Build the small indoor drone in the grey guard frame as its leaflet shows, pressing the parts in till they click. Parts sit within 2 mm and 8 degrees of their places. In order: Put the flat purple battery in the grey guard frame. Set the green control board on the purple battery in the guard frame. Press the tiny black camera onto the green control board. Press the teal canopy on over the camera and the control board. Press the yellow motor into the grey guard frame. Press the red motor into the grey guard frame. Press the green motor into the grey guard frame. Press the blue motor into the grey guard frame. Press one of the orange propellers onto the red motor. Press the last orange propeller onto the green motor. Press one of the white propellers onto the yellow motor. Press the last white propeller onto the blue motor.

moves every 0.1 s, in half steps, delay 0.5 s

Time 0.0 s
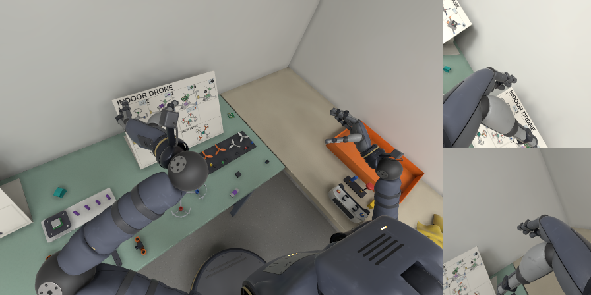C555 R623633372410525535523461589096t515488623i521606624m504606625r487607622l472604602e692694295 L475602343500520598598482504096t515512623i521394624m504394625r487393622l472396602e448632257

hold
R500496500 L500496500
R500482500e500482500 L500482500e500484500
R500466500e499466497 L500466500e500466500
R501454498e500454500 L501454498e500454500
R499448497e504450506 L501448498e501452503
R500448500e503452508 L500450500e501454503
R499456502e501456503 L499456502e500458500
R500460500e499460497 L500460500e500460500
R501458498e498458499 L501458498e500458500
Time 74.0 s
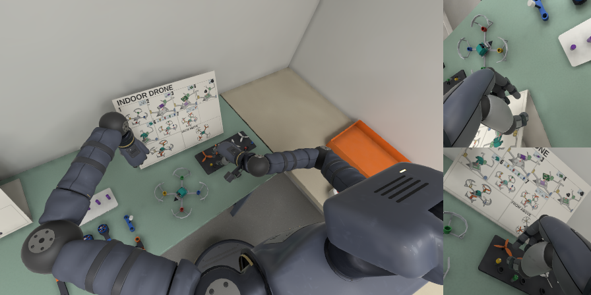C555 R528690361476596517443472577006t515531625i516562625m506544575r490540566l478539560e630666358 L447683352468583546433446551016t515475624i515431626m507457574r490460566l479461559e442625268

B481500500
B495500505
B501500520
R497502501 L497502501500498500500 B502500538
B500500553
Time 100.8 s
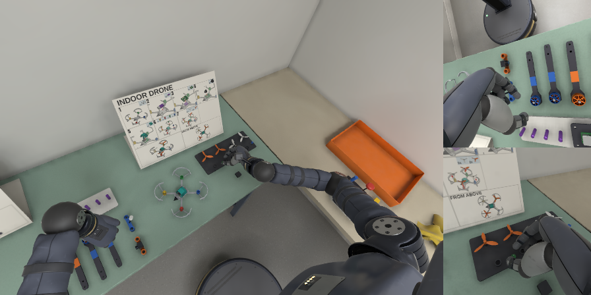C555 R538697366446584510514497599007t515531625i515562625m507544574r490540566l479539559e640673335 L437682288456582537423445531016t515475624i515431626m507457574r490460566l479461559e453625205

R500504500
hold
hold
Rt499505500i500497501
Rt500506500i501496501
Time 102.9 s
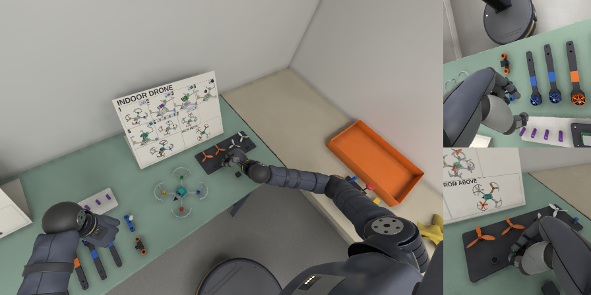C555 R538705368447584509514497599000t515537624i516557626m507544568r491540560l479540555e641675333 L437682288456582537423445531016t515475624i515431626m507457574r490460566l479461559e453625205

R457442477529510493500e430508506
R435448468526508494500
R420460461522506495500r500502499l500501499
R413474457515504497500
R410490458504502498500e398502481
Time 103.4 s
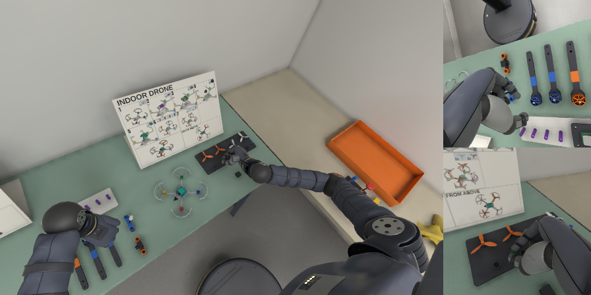C555 R537698368448584516515490598000t515537624i516557626m507544565r490540557l479540552e639674334 L437682288456582537423445531016t515475624i515431626m507457574r490460566l479461559e453625205

R409502459494500500500e408496479
R413516463486496504500e423498474
R421528467480492504500
R440538475476492506500
R459542483475492508500
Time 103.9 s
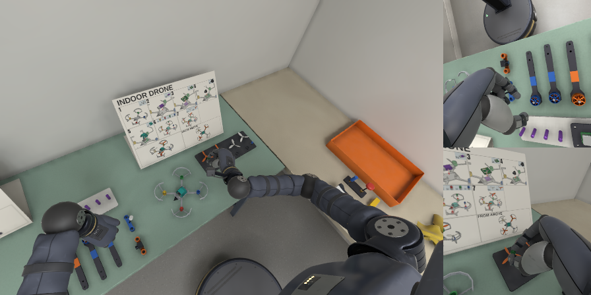C555 R518687359453581536520471593000t515537624i516556626m507545563r490543556l478542551e615677333 L437682288456582537423445531016t515475624i515431626m507457574r490460566l479461559e453625205

R478538492478494507500
R491528498482494506500
R499518502
R502506501
R500498500500500500500
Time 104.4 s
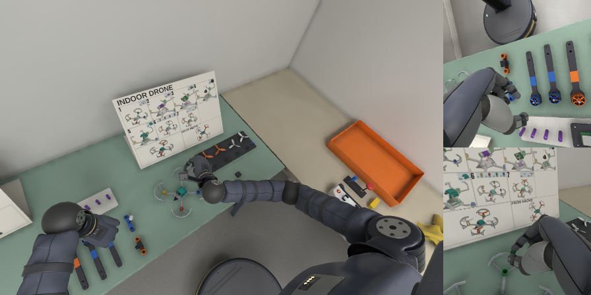C555 R497694350449584520517487598000t515537624i516556626m507545563r490543556l478542551e596677326 L437682288456582537423445531016t515475624i515431626m507457574r490460566l479461559e453625205

hold
R500500500
R503510500
R504520498
R503520500
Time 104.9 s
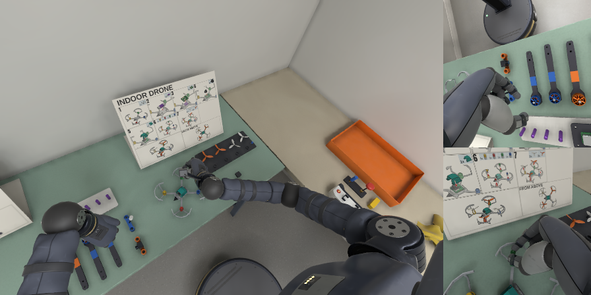C555 R495699349446584510513497599000t515537624i516556626m507545563r490543556l478542551e596679324 L437682288456582537423445531016t515475624i515431626m507457574r490460566l479461559e453625205

R500518500e504500501
R500514500
R502510501
R501510498
R501510498
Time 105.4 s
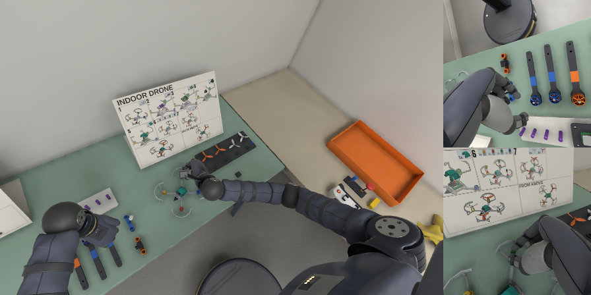C555 R495702349446584510513497599000t515537624i516556626m507545563r490543556l478542551e597680324 L437682288456582537423445531016t515475624i515431626m507457574r490460566l479461559e453625205

R500510500
R499508502
R500504500
hold
hold
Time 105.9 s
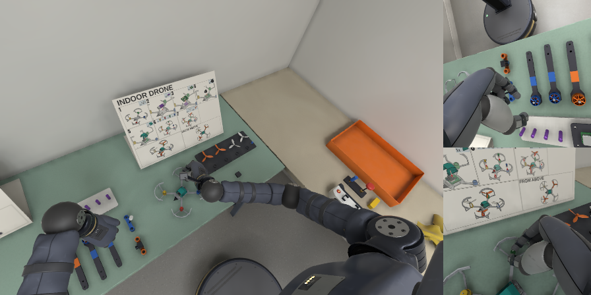C555 R495705349446584510514497599000t515537624i516556626m507545563r490543556l478542551e597680323 L437682288456582537423445531016t515475624i515431626m507457574r490460566l479461559e453625205

hold
R500504500t502518494i503483493m500500501r500500501l500499501
R500508500t503528488i505474487
R500510500t503530486i505472485
R502514501498500499500m500500499r499500499l501500500
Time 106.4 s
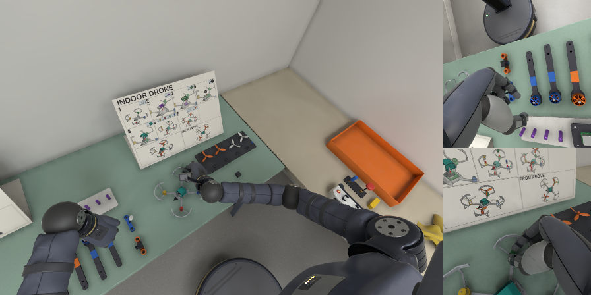C555 R495706349446584510514497599000t515536624i516556626m507545563r490543556l478542551e598681323 L437682288456582537423445531016t515475624i515431626m507457574r490460566l479461559e453625205

R502516501
R500520500t503528487
R500522500i505471485l500501499
R500524500
R500524503
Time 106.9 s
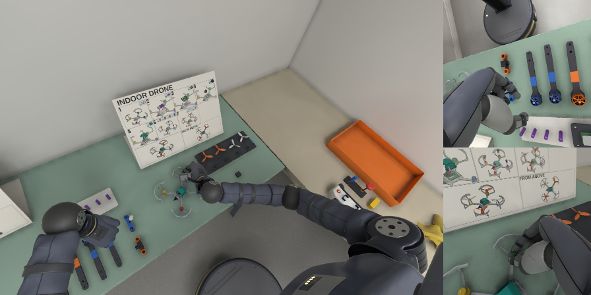C555 R495707349446584510513497599000t515538624i517556625m507545564r490543557l478541552e598681323 L437682288456582537423445531016t515475624i515431626m507457574r490460566l479461559e453625205

hold
hold
R499510502t501515495i502485494
R499498502t500501500i500499500
R499496502t500498500i500501500
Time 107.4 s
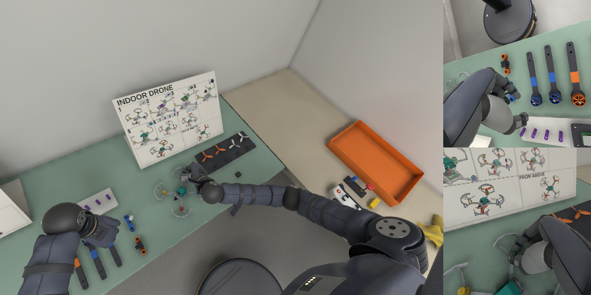C555 R495707348445583510513497599000t516538624i517556625m507545563r489543556l478542551e598681322 L438682288456582537423445531016t515475624i515431626m507457574r490460566l479461559e453625205

Rt500498500i500503500
Rt501497499i500504499
Rt501497500
Ri500503500
Rt500498500m500498503r500499504l501498503
R500496500t499499500i499501500m500497505l500499503
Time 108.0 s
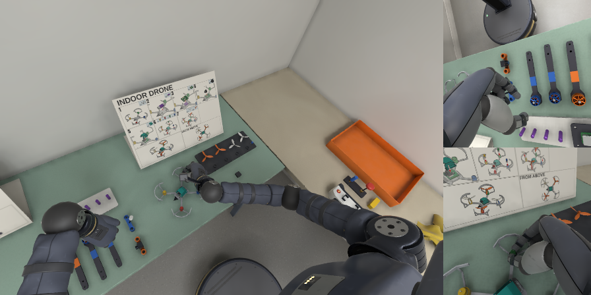C555 R495707349447584509513498599001t515535624i516558626m507545563r489543556l478542551e598681322 L437682288456582537423445531016t515475624i515431626m507457574r490460566l479461559e453625205

R500482500m500499507r500498507l501497504
R503464500l501499505e495488512
R509448502510504498500m499500503r500500504l500500503e493484518
R521442510519506493500m499500502r500500502l500500503
R543444523526508488500m500500502r500500502
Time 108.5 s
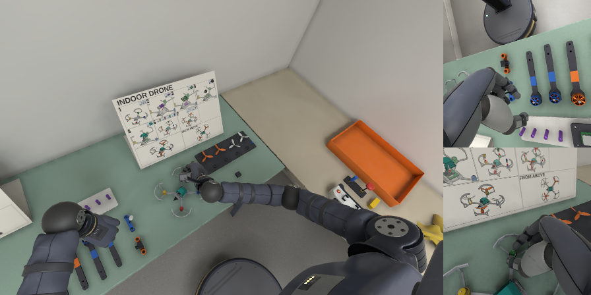C555 R495707349447584509513498599006t516532624i516562625m507544563r490542556l478542551e597681322 L437682288456582537423445531016t515475624i515431626m507457574r490460566l479461559e453625205

R568452537529510488500m500501503l501499502
R583464547528508489500m500500502r500500502e557488535
R591476551523506491500m500500502l501500501e570486536
R591482554518506491500m500500501e578488532
R591488554512504495500m500501501e583488526
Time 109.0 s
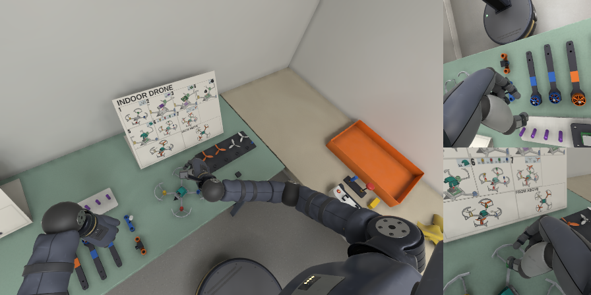C555 R499695350450584519516488598006t515532624i515562625m506543571r490541564l478540558e597678327 L437682288456582537423445531016t515475624i515431626m507457574r490460566l479461559e453625205

R591492554508502496500e591486522
R592496555504502498500e598482518
R594500556499500502500e602476513
R594502556493498502500e607468510
R594504556489496504500e610458504
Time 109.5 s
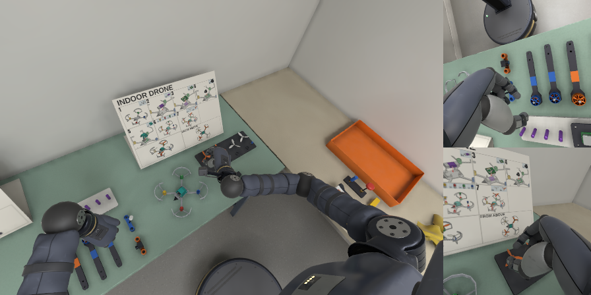C555 R520687363459583539520467592006t515532624i515562625m507543573r490541566l479539559e612675334 L437682288456582537423445531016t515475624i515431626m507457574r490460566l479461559e453625205

R593508558485496505500e609450498
R593512558479494509500e606440493
R590518555477494509500e598436489
R579522549477492509500
R563524540477492509500
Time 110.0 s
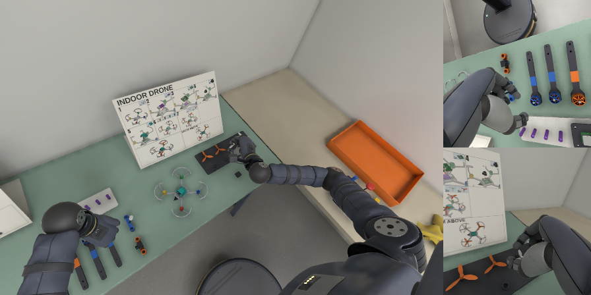C555 R545686378460582540520465592007t515532624i515562625m506544574r490541566l479539559e639669339 L437682288456582537423445531016t515475624i515431626m507457574r490460566l479461559e453625205

R542524528479494509500
R523524517484496507500
R510516506490498505500
hold
hold
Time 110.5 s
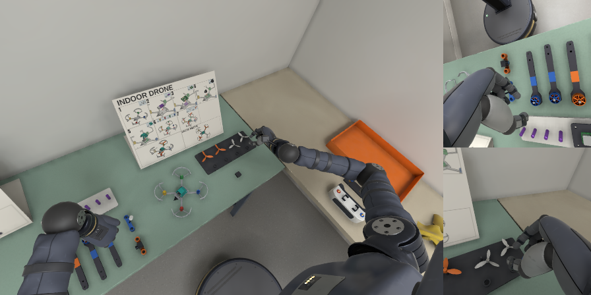C555 R569690392452585522517484597007t515532624i515562625m506544574r490541566l479539559e666654337 L437682288456582537423445531016t515475624i515431626m507457574r490460566l479461559e453625205

hold
R498510509
R497524519
R499536517
R499542510
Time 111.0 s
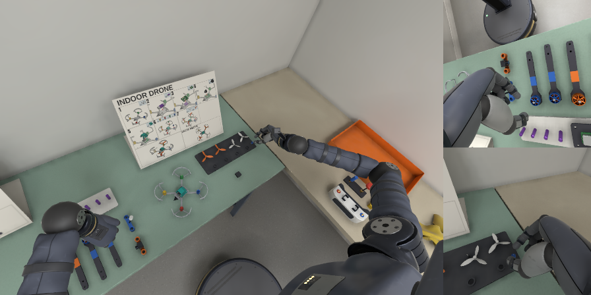C555 R575695396446584510514497599006t515532624i515562625m506544574r490541566l479539559e672649335 L437682288456582537423445531016t515475624i515431626m507457574r490460566l479461559e453625205

R500538503
R502528501
R500514500
hold
R500500500498500499500
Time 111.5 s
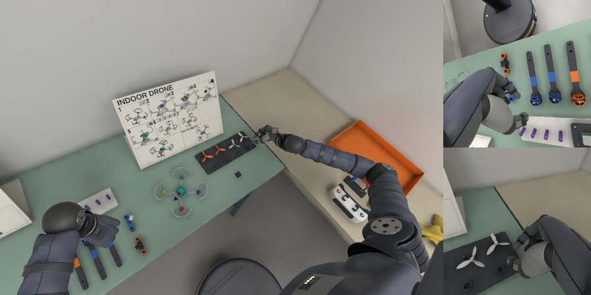C555 R574699399446584510514497599006t515532624i515562625m506544574r490541566l479539559e670651335 L437682288456582537423445531016t515475624i515431626m507457574r490460566l479461559e453625205

hold
hold
Rt499503500i500497500
R500498500t500504500
Rt500504500i501496500
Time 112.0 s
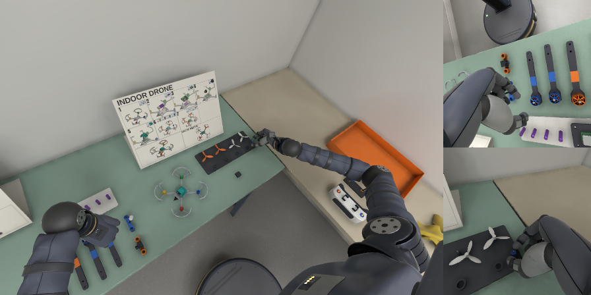C555 R574706399446584510514497599006t515532624i515562625m506544574r490541566l479539559e669654334 L437682288456582537423445531016t515475624i515431626m507457574r490460566l479461559e453625205

Rt500504500i500496500
Rt500504500i500496500
Rt500500499i499500500
Rt501504498i501496498m500500499r500500499
Rt501508497i502492497m500500497r500500497l500500497
Rt501509498i502491497l501500497
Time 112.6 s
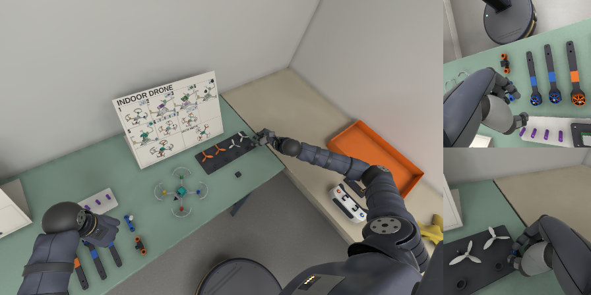C555 R574706399447584509514498599002t515535624i516559625m506544574r490541566l479539559e668654335 L437682288456582537423445531016t515475624i515431626m507457574r490460566l479461559e453625205

Rt501509498m500500497r500500497
Rm500500497r500500497l501501497
Rm500500497
Rm500500497r500500497
Rm500500497r500501497l500500498
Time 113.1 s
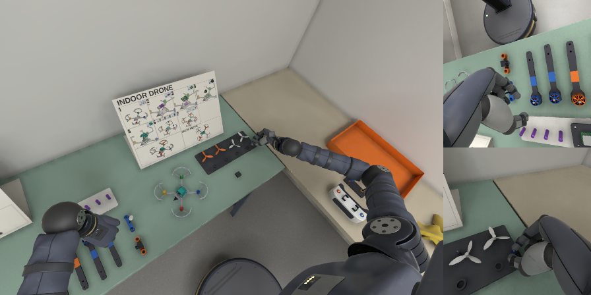C555 R574705399447584509514498599000t515536624i516557625m506544573r490541565l479539559e669654335 L437682288456582537423445531016t515475624i515431626m507457574r490460566l479461559e453625205

hold
R501496498m500500497r500501497l500500498
R501482498
R498468499503500500500m500500497r500501498l500501499
R488456487508502496500
R472450468511504493500e489498509
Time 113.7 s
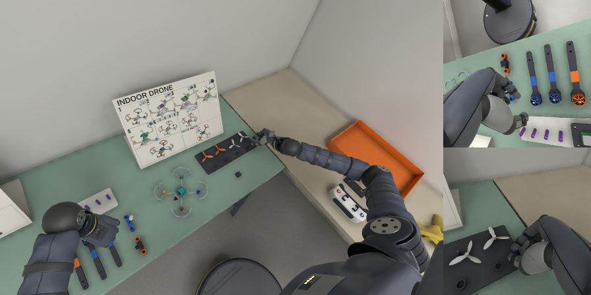C555 R574706399447584509514498599000t515537624i517557625m507544567r490541559l479540554e668654335 L437682288456582537423445531016t515475624i515431626m507457574r490460566l479461559e453625205

R453456450514504493500m500501499r500501499l500501499
R439466435514504493500
R433476427511504493500
R430480425510502495500
R429486423508502496500e427546506
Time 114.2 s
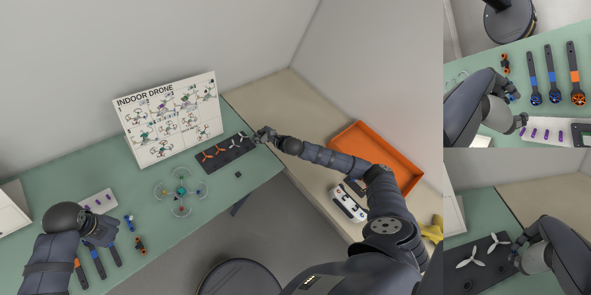C555 R572697396449585514515492599000t515537624i517557625m507544563r490542557l478541552e668653336 L437682288456582537423445531016t515475624i515431626m507457574r490460566l479461559e453625205

R429492423e421542504
R430494425503500500500e418542498
R430498425e417542493
R430502425499500502500e415538488
R430504425496500502500e415534486
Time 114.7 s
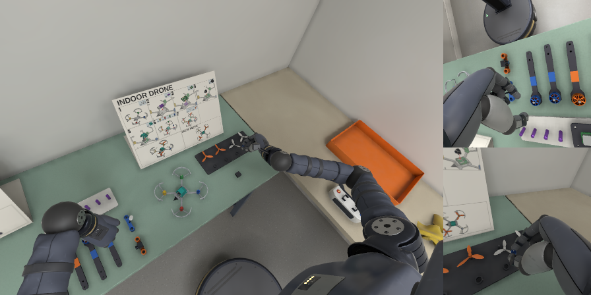C555 R556690379453585524517482597000t515537624i517557625m507545563r490543556l478542551e657662337 L437682288456582537423445531016t515475624i515431626m507457574r490460566l479461559e453625205

R432506426495498503500e419530481
R430510428492496504500e424528475
R433516430489496507500e431526470
R436520433489496507500e439522469
R447524442489496507500e454520471
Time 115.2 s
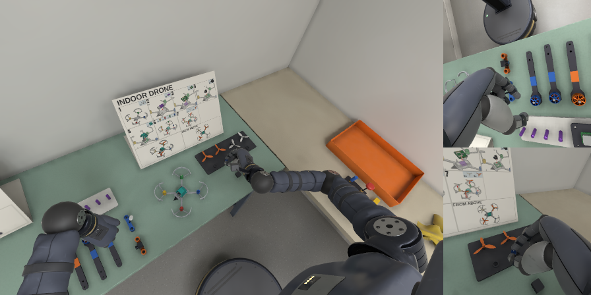C555 R537689359453585525518481597000t515537624i517557625m507545563r490543556l478542551e634673336 L437682288456582537423445531016t515475624i515431626m507457574r490460566l479461559e453625205

R459526455489496507500e470518474
R475528471489496507500e487514481
R486526486490498505500
R495516493
hold
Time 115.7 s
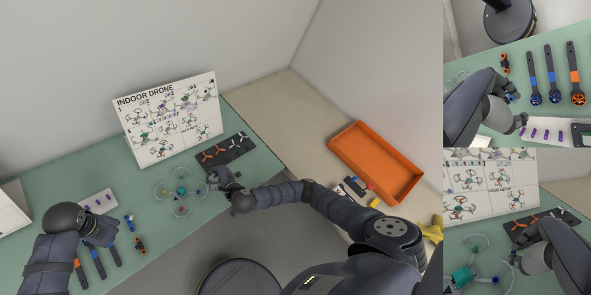C555 R517694338448584516515491598000t515537624i517557625m507545563r490543556l478542551e612681328 L437682288456582537423445531016t515475624i515431626m507457574r490460566l479461559e453625205

R500500500500498500500
hold
Rt502508497
hold
hold
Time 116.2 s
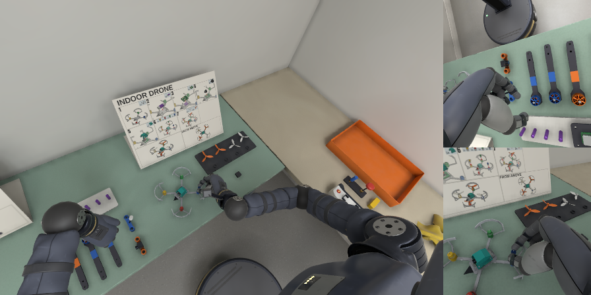C555 R513699334445583510514498599000t515537624i517557625m507545563r490543556l478542551e610684325 L437682288456582537423445531016t515475624i515431626m507457574r490460566l479461559e453625205

R500510500
R500518500
R501520498
R501516498
R500514500
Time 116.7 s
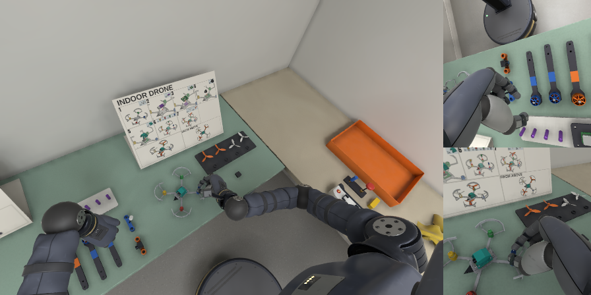C555 R513699334445583509513498599000t516537624i517557625m507545563r490543556l478542551e611684325 L437682288456582537423445531016t515475624i515431626m507457574r490460566l479461559e453625205

R500510500
R500508500
R500508500
R500510500
R500510500
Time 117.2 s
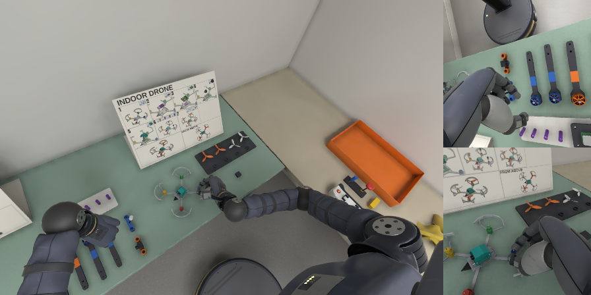C555 R513703334445583509513498599000t516537624i517557625m507545563r490543556l478542551e612685324 L437682288456582537423445531016t515475624i515431626m507457574r490460566l479461559e453625205

hold
hold
hold
R500504500t502515495i502485494m500500501r500500501l501500501
R500508500t503524490i504476489
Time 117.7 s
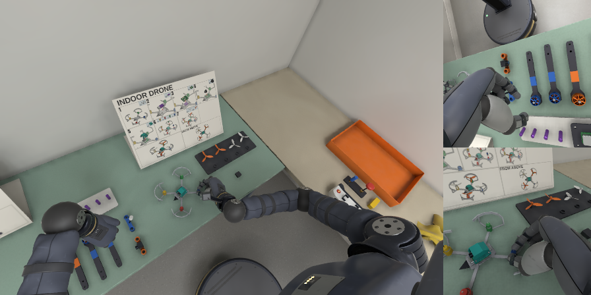C555 R513706334445583509513498599000t516537624i517557625m507545563r490543556l478542551e613686323 L437682288456582537423445531016t515475624i515431626m507457574r490460566l479461559e453625205

R501510498t503527488i504474487
R502512501i505474487r499500499
R500516500t503526488m500500499l500500499
R500518500
R502520501500502497500
R502524501
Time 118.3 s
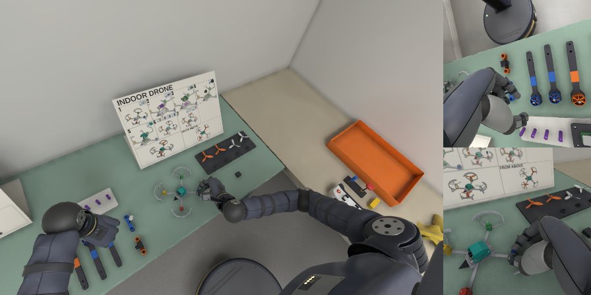C555 R513707334445583509513497599000t516538624i516557625m507545563r490543557l478542551e613686323 L437682288456582537423445531016t515475624i515431626m507457574r490460566l479461559e453625205

Re502498501
hold
hold
hold
R500508503t501520492i504480491
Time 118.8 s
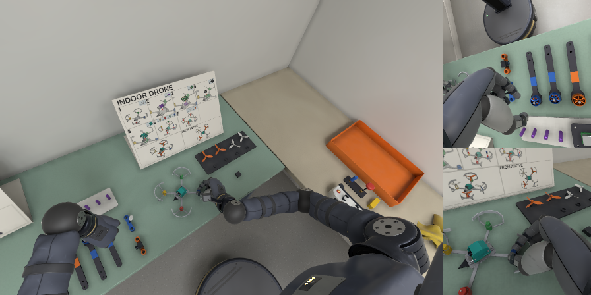C555 R513707334444582510514497599000t517538623i516556625m507545563r489543556l478542551e613686322 L437682288456582537423445531016t515475624i515431626m507457574r490460566l479461559e453625205

R500496503t500507498i501493498
R499496502t500499500i500501500
Rt501498500i500502500
Rt501498500i500503500
hold
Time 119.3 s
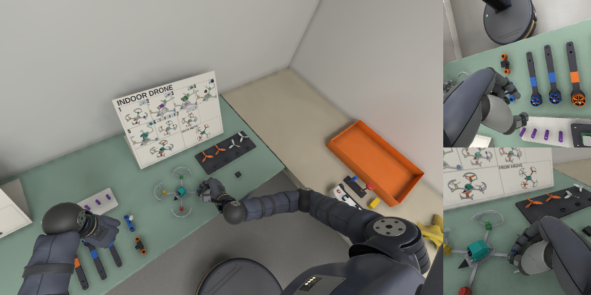C555 R513707333444582511514497599000t517538623i516556625m507545563r489543556l478542551e613686323 L437682288456582537423445531016t515475624i515431626m507457574r490460566l479461559e453625205

R500498500
Rt500498500m500500502r500499501l500499501
Rr500499502
Rt499498500m500498503l500499503
R501492498t499498500i500501500m500498504r500500502l501499503
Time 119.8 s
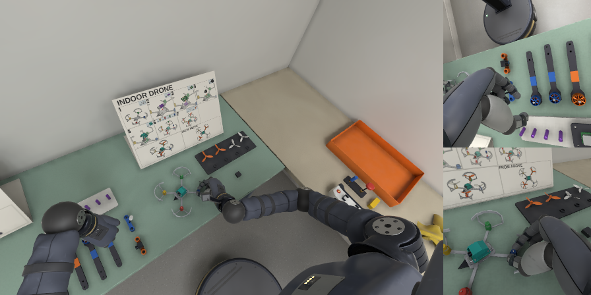C555 R513707334446583510514497599002t517535624i516559625m507545563r489543556l478542551e612686323 L437682288456582537423445531016t515475624i515431626m507457574r490460566l479461559e453625205

R500478500t498498500i499501500m500500503r500499506
R500458500m499500507r500500504l501499505
R502440501r500499503e486484517
R501432508r500500502l500499504e482478521
R500436516m500500502r500500502l500500502e483478523
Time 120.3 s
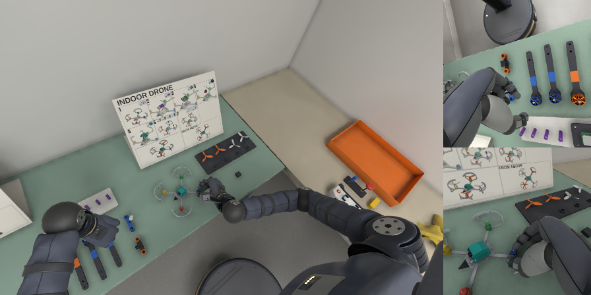C555 R513706334446583510514497599004t517533624i516561625m507544565r490542558l478541553e612686323 L437682288456582537423445531016t515475624i515431626m507457574r490460566l479461559e453625205

R502454520m500500502r500500502
R502478525r500500502l501500501
R502496523
Rr500499501
hold
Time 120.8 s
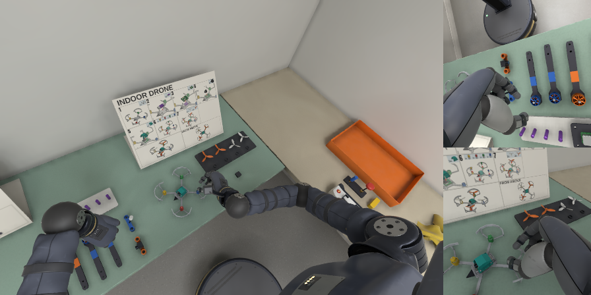C555 R513693335445583510514497599006t515532624i515562625m506543572r490541563l478539558e609682326 L437682288456582537423445531016t515475624i515431626m507457574r490460566l479461559e453625205

hold
hold
Ri500501500
Rt499495502i499507502
Rt500482503i499521503
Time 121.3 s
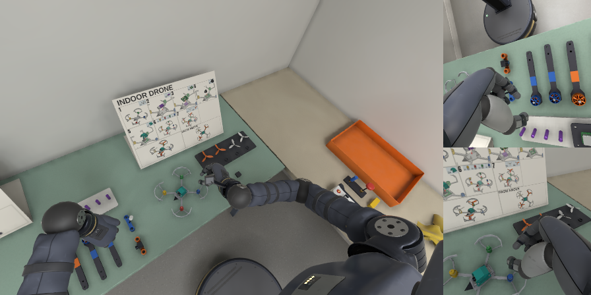C555 R514688339446583510514497599006t515532624i515562625m506543574r490540566l479539560e609680329 L437682288456582537423445531016t515475624i515431626m507457574r490460566l479461559e453625205

Rt500468501i499534500
Rt501463498i501536497
Rt500472496
Ri501512497
hold
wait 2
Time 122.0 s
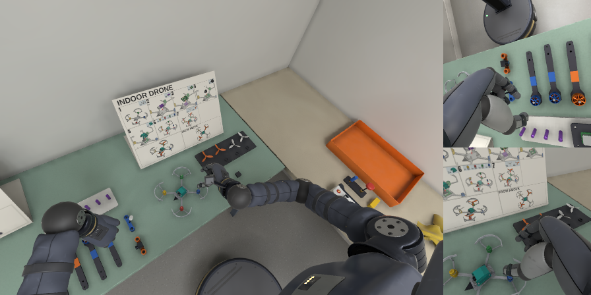C555 R514688339446583510514497599050t515503626i514594627m506543574r490540566l479539560e609680329 L437682288456582537423445531016t515475624i515431626m507457574r490460566l479461559e453625205

hold
hold
hold
hold
hold
R500500503504500501500t500511502i499489502
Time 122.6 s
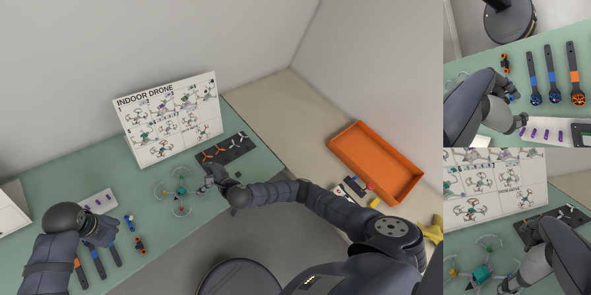C555 R514688339446583510514497599071t515488623i515606624m506543574r490540566l479539560e609680329 L437682288456582537423445531016t515475624i515431626m507457574r490460566l479461559e453625205

R500500506509500502500t500516501i499482499
R502502510513500503500t500516497i500484497
R504502514516500503500t500512492i500488490
R503502518517500501500t501512484i501488484
R502502523518500500500t501510486i501489487
R501502527521498497500t501512490i501490492
R502502528520498496500t501512496i501491498
R503502531518498494500i502488499
R501502535518498491500t501510499i501489500
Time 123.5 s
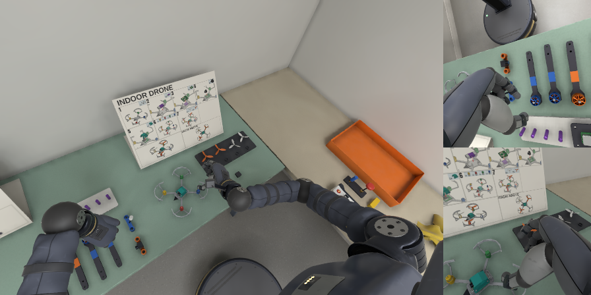C555 R514689342444581518514489598044t515506621i515586621m506543574r490540566l479539560e611680329 L437682288456582537423445531016t515475624i515431626m507457574r490460566l479461559e453625205

R502502538514496486500i501495500e504480520
R502504538511496483500i500496500e503476521
R500502537506496484500t500502500i500499500
R503504534503496481500t500498499i501494498m500500499r500500499l500500499
R503504531498494480500t500499500i500499500m500501500r500500501l500501500
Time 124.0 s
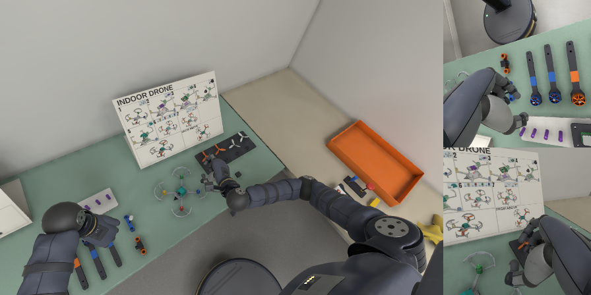C555 R514689349446578531512471595018t517523607i517569608m506543574r490540566l479539560e613678332 L437682288456582537423445531016t515475624i515431626m507457574r490460566l479461559e453625205

R499506528496494480500t500501499i500497499r500501500l500501500
R499506526494496482500t501509497i501493497m500500498r500501498l500500498
R499508523494496482500t500502500i500499500m500500501r501500500l500499500
R500508521493496481500t501506498i501496498m500500499r500500499l500500499
R500508518491496482500t500498502i499505502m500500502r500500502l501500501
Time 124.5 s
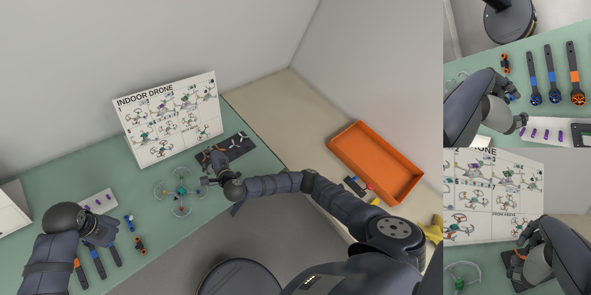C555 R515690360457583536503461592007t517530606i518562608m506543574r490540566l479539560e613673336 L437682288456582537423445531016t515475624i515431626m507457574r490460566l479461559e453625205

R499510517490496484500
R499512517490496484500r500500501
R498512514490496484500
R498512512489496482500
R499514507487496484500e484484507
